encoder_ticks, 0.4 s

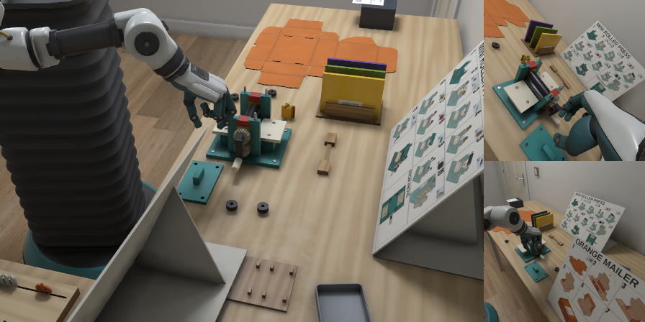R joints -3 55 106 49 -60 10, 446 -450 131, -1 0 -100, 100 8 -1, 29, tips 15 25 124, 23 69 125, 6 69 125, -10 40 66, -21 39 59. Torso joints 428. Base. Camera 521 -1348 720, -1 79 -61, 100 0 -1
2015,2672,3249,2609,1369,2158,29,15,25,124,23,69,125,6,69,125,-10,40,66,-21,39,59,428,0,0,2048

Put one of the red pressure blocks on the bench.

2255,2520,3152,2744,1125,1722,29,15,25,124,23,69,125,6,69,125,-10,40,66,-22,39,58,428,0,0,2048
